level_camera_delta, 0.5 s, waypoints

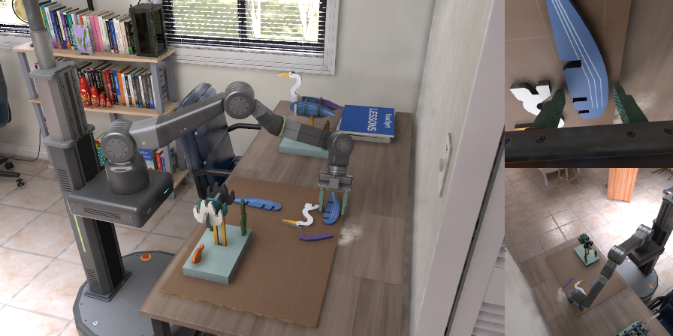R 245 927 1245, -13 91 -39, 95 0 -31, 64. Base. Camera 952, -1 52 86, 100 3 0

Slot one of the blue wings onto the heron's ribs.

R500500500501500500460 B500500500
